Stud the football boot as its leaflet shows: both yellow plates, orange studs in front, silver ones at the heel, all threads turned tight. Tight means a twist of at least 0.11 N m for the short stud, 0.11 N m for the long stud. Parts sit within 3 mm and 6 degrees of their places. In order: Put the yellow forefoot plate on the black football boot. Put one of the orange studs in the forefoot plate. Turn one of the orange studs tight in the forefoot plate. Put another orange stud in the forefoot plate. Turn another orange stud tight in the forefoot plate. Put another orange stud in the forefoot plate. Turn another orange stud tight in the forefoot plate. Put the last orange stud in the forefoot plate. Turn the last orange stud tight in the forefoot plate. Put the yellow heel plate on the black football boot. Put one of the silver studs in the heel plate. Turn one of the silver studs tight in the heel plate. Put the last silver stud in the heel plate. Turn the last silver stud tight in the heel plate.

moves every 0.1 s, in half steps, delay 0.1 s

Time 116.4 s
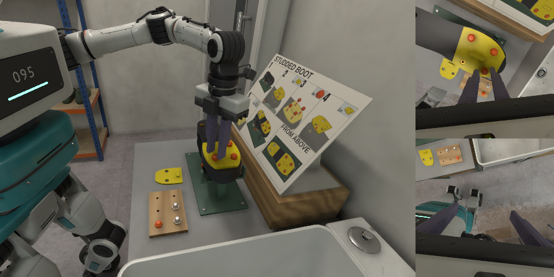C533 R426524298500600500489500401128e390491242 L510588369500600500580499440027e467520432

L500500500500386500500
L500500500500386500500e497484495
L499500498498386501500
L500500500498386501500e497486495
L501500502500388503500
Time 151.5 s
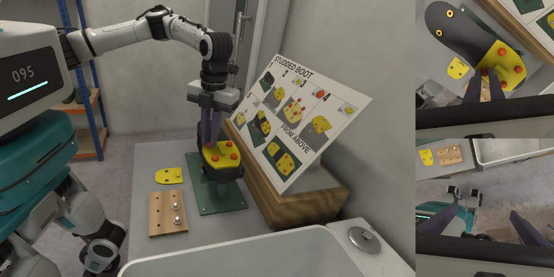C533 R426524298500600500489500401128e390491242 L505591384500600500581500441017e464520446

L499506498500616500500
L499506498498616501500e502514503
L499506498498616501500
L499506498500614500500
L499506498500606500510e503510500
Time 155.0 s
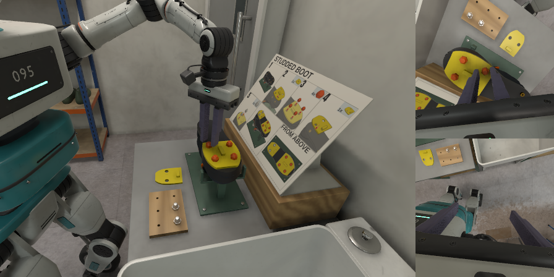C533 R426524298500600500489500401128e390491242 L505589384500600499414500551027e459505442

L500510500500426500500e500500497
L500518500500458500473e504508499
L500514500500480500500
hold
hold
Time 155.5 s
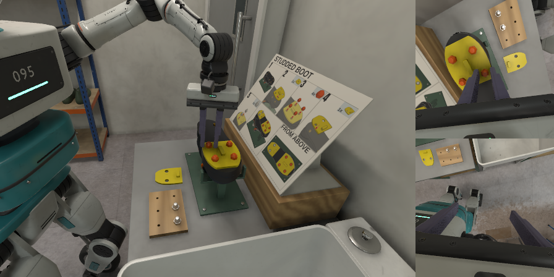C533 R426524298500600500489500401128e390491242 L505591384500600500400500503027e459505441

hold
hold
hold
hold
hold
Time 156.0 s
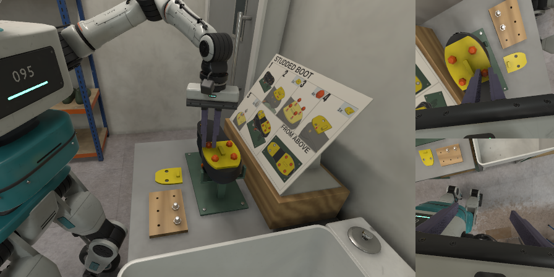C533 R426524298500600500489500401128e390491242 L505591384500600500400500504017e459505441

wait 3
L500500500500548500500
L500500500500598500500
L500500500500612500500e507520510
L500500500500612500500
L500500500500614500500e506518508
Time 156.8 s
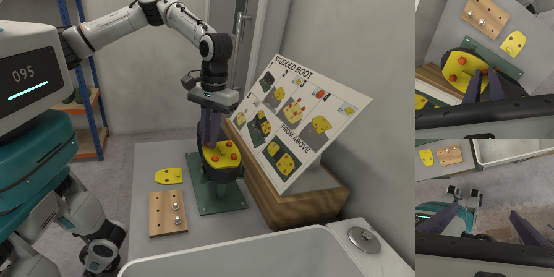C533 R426524298500600500489500401128e390491242 L505591384500600500426500567017e460508443

L502500499500614500500
L502500499500614500500e503516508
L502500499499614498500
L502500499499612498500
L502500499500612500500e503514505
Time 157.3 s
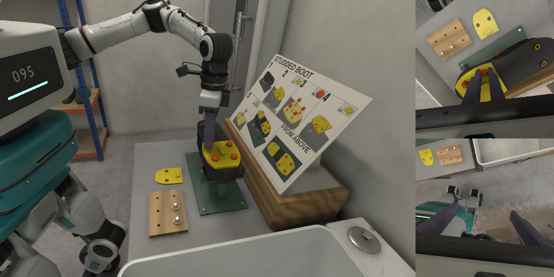C533 R426524298500600500489500401128e390491242 L505591384500600500526500597017e462514445

L502500499499614498500
L502500499499614498500e502510503
L502500499499614498500
L500500497499614498500
L500500497500614500500e503510500
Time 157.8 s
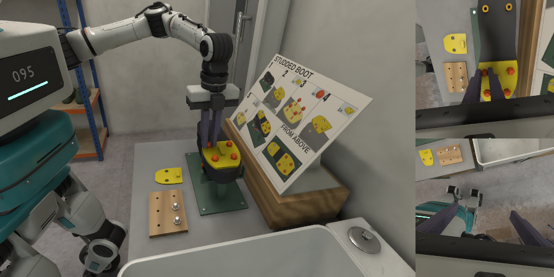C533 R426524298500600500489500401128e390491242 L505591384500600500598500522017e463518446

L500500497500614500500
L500500497499614498500
L500500497499614498500e502512503
L499500498499614498500
L499500498499614498500e502510503
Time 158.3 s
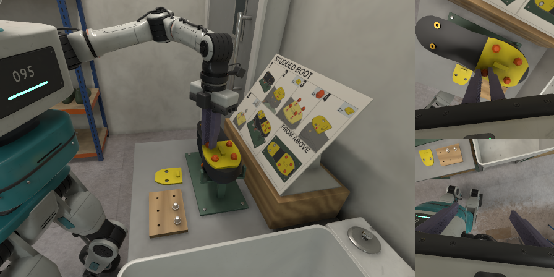C533 R426524298500600500489500401128e390491242 L505591384500600500564500423017e464521447

L499500498500614500500
L499500498500612500500e501510502
L499500498500612500500
L499500498500606500510e501508502
L499500498500566500500
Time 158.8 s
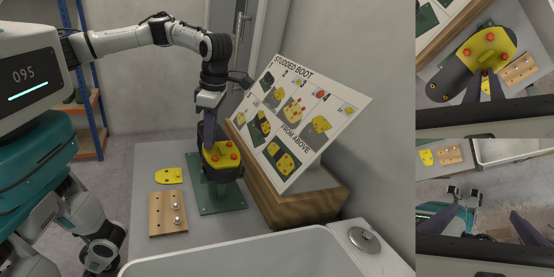C533 R426524298500600500489500401128e390491242 L506591384500600500462500408017e464525447

L500500500500522500500
hold
L500500500498498501500
L498490501498486501500
L500480500500468500500
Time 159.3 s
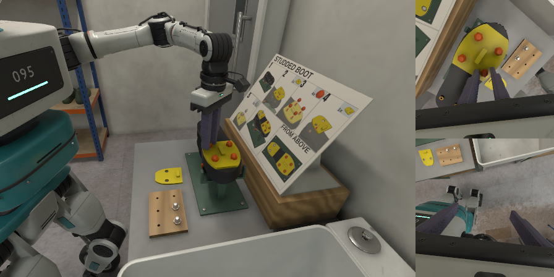C533 R426524298500600500489500401128e390491242 L505591384500600499446499416027e464525447

L500484500500436500500
L500496500501408502500e498486497
L501500502501396502500
L500500500500392500500e498486497
L500500500500392500500
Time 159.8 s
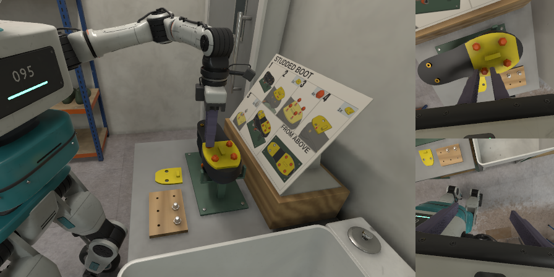C533 R426524298500600500489500401128e390491242 L505589384500600500519500402027e464522447

L500500500500392500500
L500500500500392500500e498486497
L500500500500392500500
L500498500500392500500
L500500500500392503500e497484495
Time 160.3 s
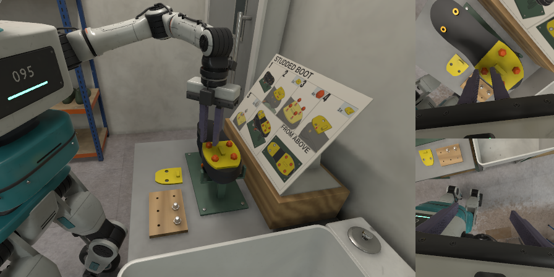C533 R426524298500600500489500401128e390491242 L505589384500600500595499467027e463519447

L500500500498392501500
L499500498500392500500
L500500500501392502500e497486495
L500500500500394500500
L500500500500394500500
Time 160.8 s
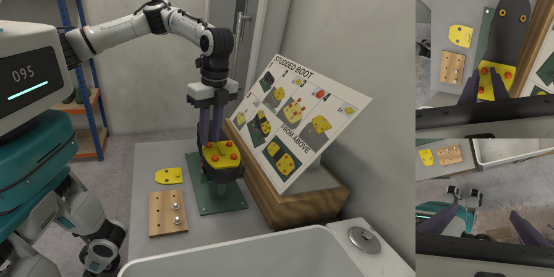C533 R426524298500600500489500401128e390491242 L506588384500600500576500565027e462515445

L500500500500392500500e495484493
L500500500498392501500
L498500501498392501500e494480495
L500500500500392500500
L500500500500392500500
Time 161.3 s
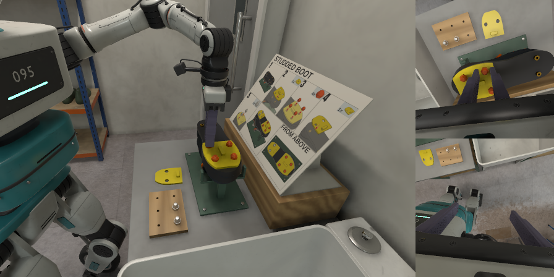C533 R426524298500600500489500401128e390491242 L505589384500600500482500598027e461511444

L500500500498392501500e494482492
L500500500498392501500
L500498500500392500500
L500502500501398502500e493480487
L500510500500426500500
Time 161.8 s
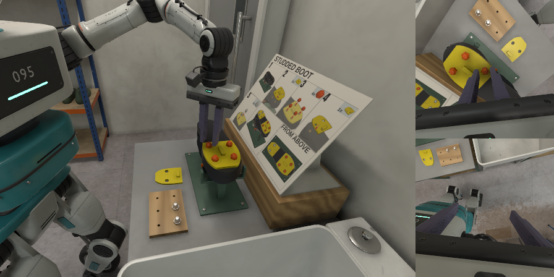C533 R426524298500600500489500401128e390491242 L505589384500600500406500535027e459506442

L500518500500458500473
L500514500500480500500
hold
hold
hold
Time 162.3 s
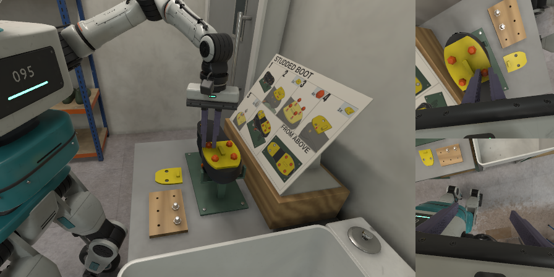C533 R426524298500600500489500401128e390491242 L505591384500600500400500506018e459505440

hold
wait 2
L500500500500550500500
L500500500500598500500e505518511
L500500500500612500500
L500500500500612500500e507520510
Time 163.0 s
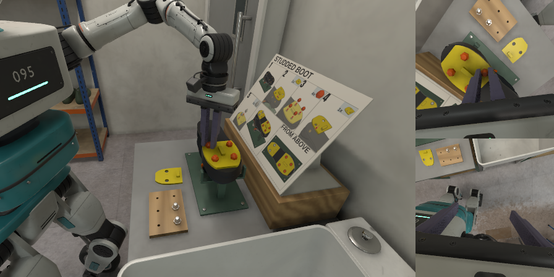C533 R426524298500600500489500401128e390491242 L505591384500600500414500551017e460507442

L500500500500612500500
L500500500500612500500e506518508
L500500500500612500500
L500500500500614500500e505516507
L502500499500614500500
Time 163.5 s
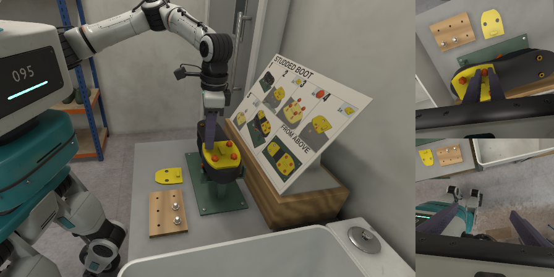C533 R426524298500600500489500401128e390491242 L505591384500600500505500600017e462513444

L502500499500612500500e502514506
L502500499499612498500
L500500500499614498500
L500500500499614498500e503514505
L502500499500614500500
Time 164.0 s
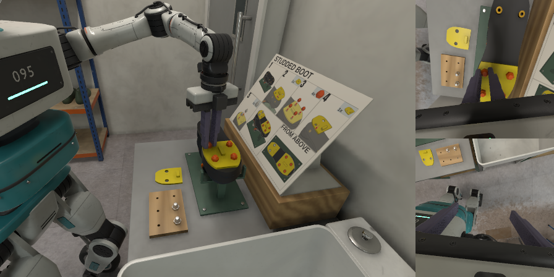C533 R426524298500600500489500401128e390491242 L505591384500600500591500541017e463517446

L502500499500612500500e503510500
L500500500499612498500
L500500500499614498500
L500500500499614498500e503508500
L500500500499612498500
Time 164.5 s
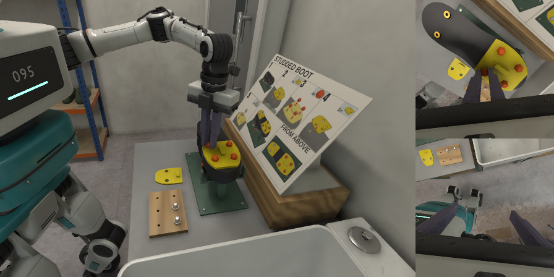C533 R426524298500600500489500401128e390491242 L505592384500600500578500438017e464521447

L500500500500612500500
L500500500500614500500e501508502
L500500500499614498500
L500500500499612498500
L500500500500604500510e501508502
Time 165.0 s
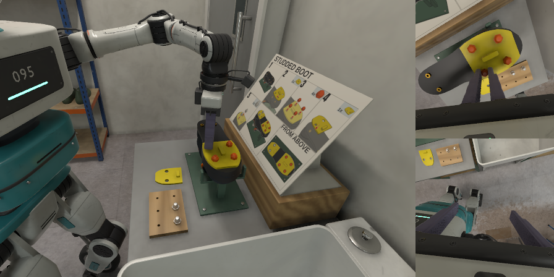C533 R426524298500600500489500401128e390491242 L505592384500600500481500402017e464524447

L500500500500566500500
hold
hold
L500498500500498500500
L500488500500486500500
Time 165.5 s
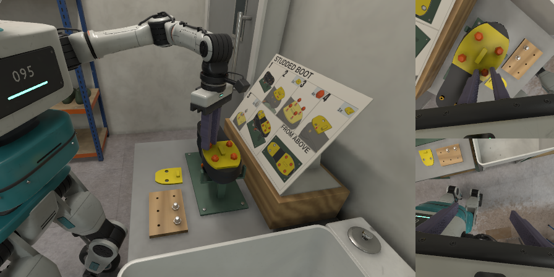C533 R426524298500600500489500401128e390491242 L505592384500600500445500417027e464525447

L500480500500468500500
L500486500500438500500
L500496500500408500500e498486497
L500500500500394500500
L499500498500392500500
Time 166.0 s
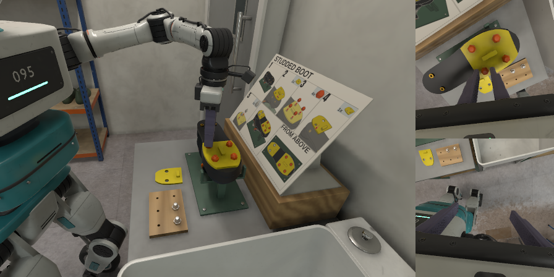C533 R426524298500600500489500401128e390491242 L505589384500600500499500400027e464522447

L500500500498392501500e497488500
L500500500498392501500
L500500500501392502500e496486498
L500500500501392502500
L500500500500392500500e498486497
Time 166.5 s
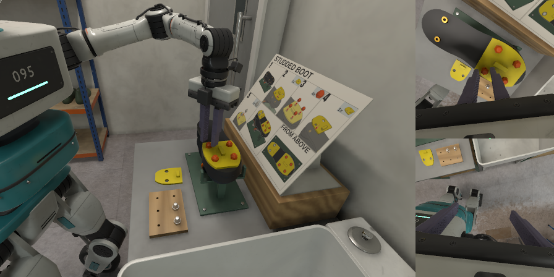C533 R426524298500600500489500401128e390491242 L505589384500600500586500449027e463519447

L500500500500392500500
L500500500500392500500e497486495
L500500500501394502500
L500498500500394500500e497484495
L500500500500392500500
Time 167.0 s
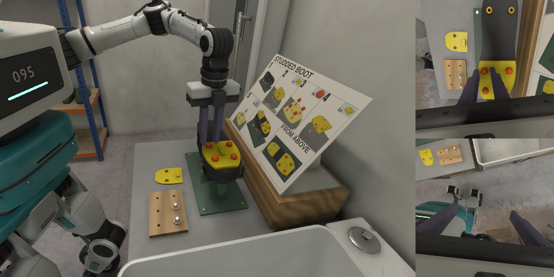C533 R426524298500600500489500401128e390491242 L505589384500600500588500548027e462516446

L500500500498392501500e497484495
L500500500498392501500
L500500500500392500500
L500500500500392500500e494482492
L499500498500392500500
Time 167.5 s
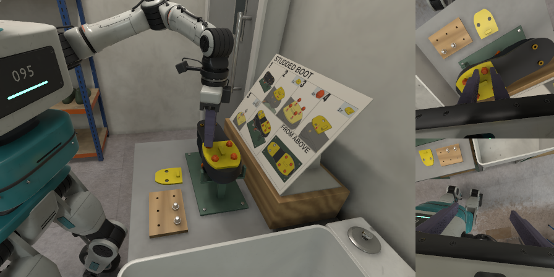C533 R426524298500600500489500401128e390491242 L505589384500600500503500600027e461512445

L500500500500392500500e494480492
L500500500498392501500
L500498500498394501500e493480490
L500500500500394500500
L500502500500398500500
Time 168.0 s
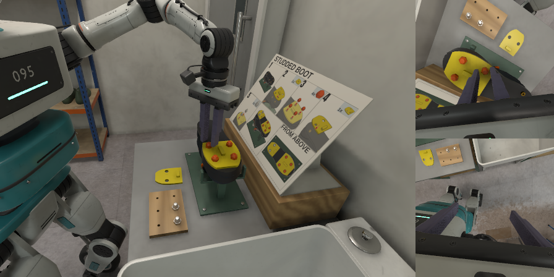C533 R426524298500600500489500401128e390491242 L505589384500600500415500553027e460506442

L500510500500424500500
L500518500500456500473e500494493
L500514500500480500500
hold
hold
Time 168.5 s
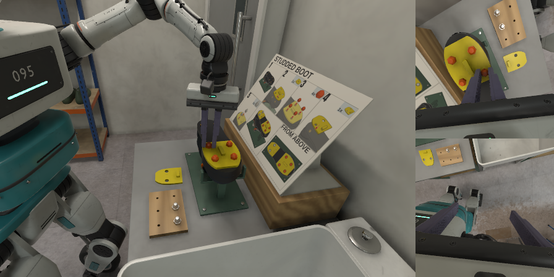C533 R426524298500600500489500401128e390491242 L505591384500600500400500506018e459504440

hold
hold
L500500500500550500500
L500500500500598500500e507520513
L500500500500612500500
L500500500500612500500e505520511
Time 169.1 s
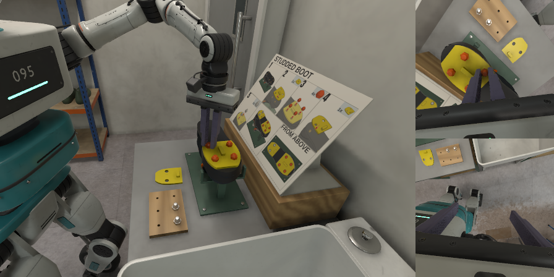C533 R426524298500600500489500401128e390491242 L505591384500600500414500551017e460506441

L500500500500612500500
L500500500500612500500e504518509
L500500500500612500500
L500500500500614500500e505516507
L500500500500614500500
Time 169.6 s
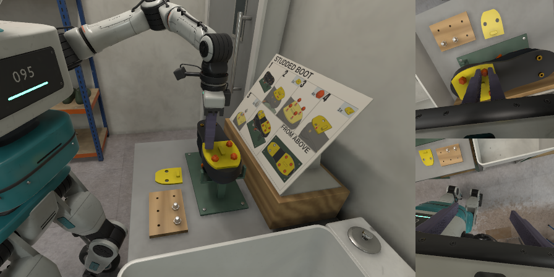C533 R426524298500600500489500401128e390491242 L505591384500600500505500600017e461512444

L500500500500612500500e505516507
L500500500500612500500
L500500500500614500500e503514505
L500500500500614500500
L500500500500612500500e502512503
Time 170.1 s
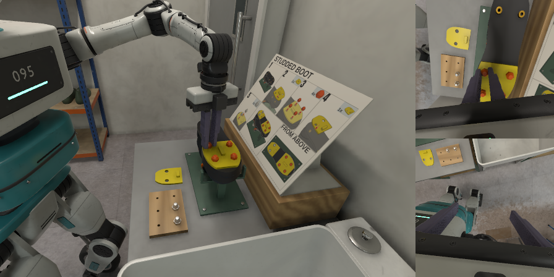C533 R426524298500600500489500401128e390491242 L505591384500600500591500541017e463516446

L500500500500612500500
L500500500500612500500e502512503
L500500500500614500500
L500502500500614500500e502512503
L500502500499612498500
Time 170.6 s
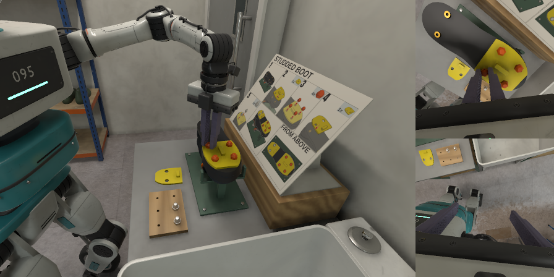C533 R426524298500600500489500401128e390491242 L505591384500600500579500438017e464520446

L500502500499612498500e502510503
L500502500500614500500
L500502500500614500500
L500502500500612500500e501508502
L500502500500604500510
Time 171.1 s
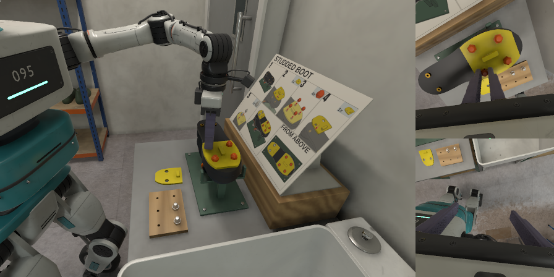C533 R426524298500600500489500401128e390491242 L505592384500600500482500402017e464524447

L500502500500564500500
L500502500500522500500
hold
hold
hold
L500496500500498500500
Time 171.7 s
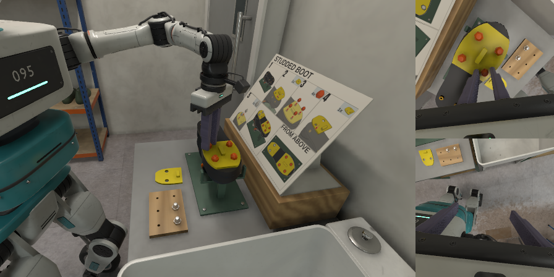C533 R426524298500600500489500401128e390491242 L505592384500600500445500416027e464525447

L500488500500486500500
L502480499500468500500
L502486499500438500500e496484498
L500496500500408500500e496484498
L500500500500394500500
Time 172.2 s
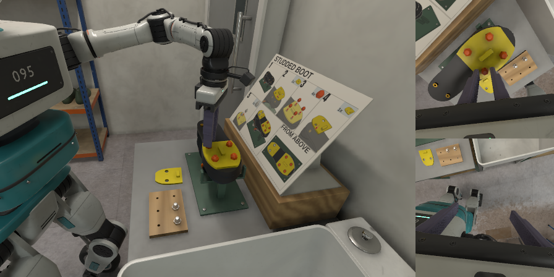C533 R426524298500600500489500401128e390491242 L506589384500600500479500402027e464523447

L500500500500392500500
L498500501498392501500e497486500
L498500501498392501500
L500500500500392500500
L500500500501392502500e498486494
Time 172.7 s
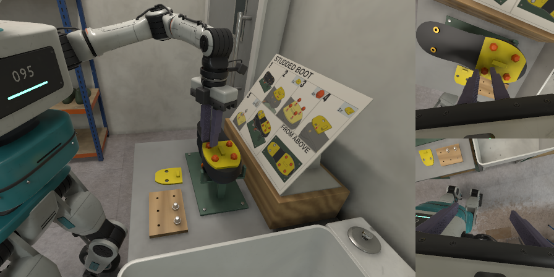C533 R426524298500600500489500401128e390491242 L505589384500600499574499432027e463520447

L500500500501392502500
L500500500500392500500
L499500498500394500500e496488498
L500500500500394500500
L502500499500392500500e495482493
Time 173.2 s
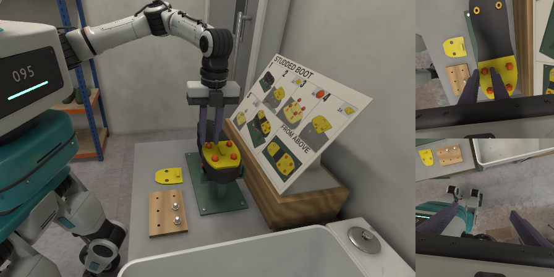C533 R426524298500600500489500401128e390491242 L505589384500600500596500529027e463517446

L500500500498392501500
L500498500498392501500e495482493
L500500500501392502500
L500500500501392502500
L500500500500392500500e494482495
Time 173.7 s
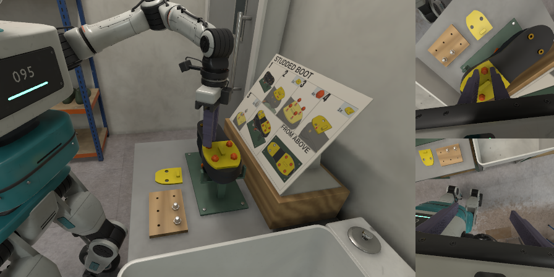C533 R426524298500600500489500401128e390491242 L505589384500600500523500597027e461512444

L500500500500392500500
L500500500500394500500e494480492
L500500500500394500500
L500498500500392500500e491478491
L500500500500392500500
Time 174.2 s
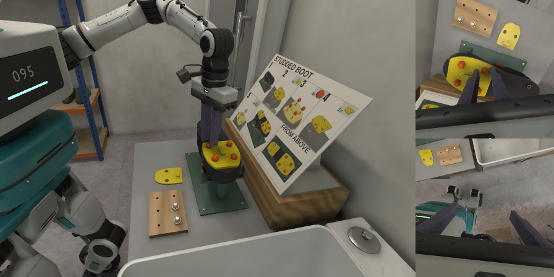C533 R426524298500600500489500401128e390491242 L505589384500600500428500569027e460507442

L500502500500398500500
L500512500498424501500
L500518500500456500473e503510505
L500514500500482500500e505512507
L500504500e501506504
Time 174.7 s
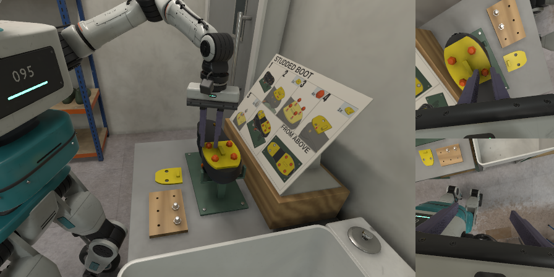C533 R426524298500600500489500401128e390491242 L505592384500600500400500506027e460505441

L500500500500500500500
hold
hold
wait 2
L500500500499548498500
L500500500499594498500
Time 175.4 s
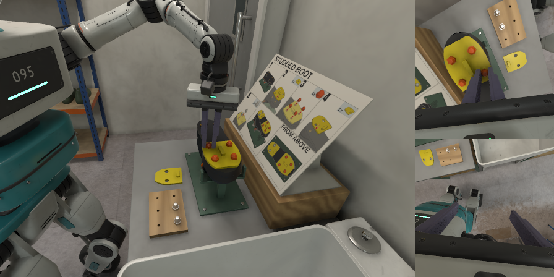C533 R426524298500600500489500401128e390491242 L505592384500600500401500511017e460506441

L500500500500608500500e506516508
L500500500500610500500
L500500500500610500500
L500500500500610500500e505516507
L500500500500612500500
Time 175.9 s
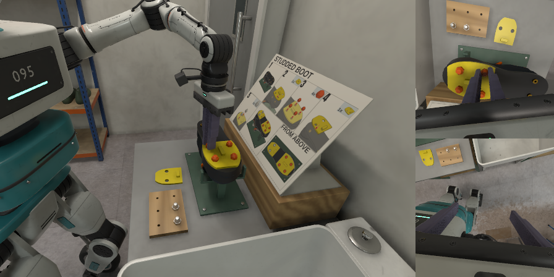C533 R426524298500600500489500401128e390491242 L505592384500600500460500592017e461512444

L500500500500612500500
L500500500500610500500e503514505
L500500500499610498500
L500500500499610498500e504512502
L500500500500610500500
